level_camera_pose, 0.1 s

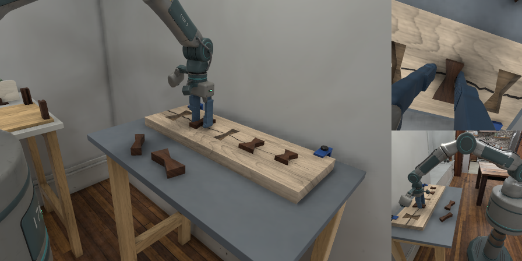R 11 359 871, 1 100 0, -69 0 72, 44. Base. Camera 405, 1 41 91, 100 -2 0
R503590468501600500431500572044 B500500500

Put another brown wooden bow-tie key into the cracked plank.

R502587468503600503431499572044
